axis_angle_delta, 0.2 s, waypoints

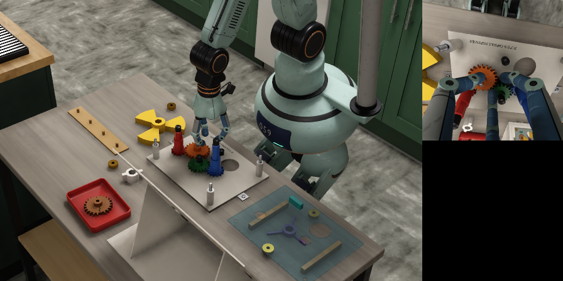R 304 17 59, 0 0 -100, 36 93 0, 30, tips 0 -23 146, 19 11 146, -20 12 147. Base. Camera 1171 1030 1115, -51 -59 -63, -77 64 2

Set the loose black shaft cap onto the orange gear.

position: -2.2 1.8 -0.5; rotation: 0.00 0.00 1.00 4.8; thumb: 0.0 0.0 0.0; index: 0.0 0.0 0.0; middle: 0.0 0.0 0.0
base: 0.0 0.0 0.0
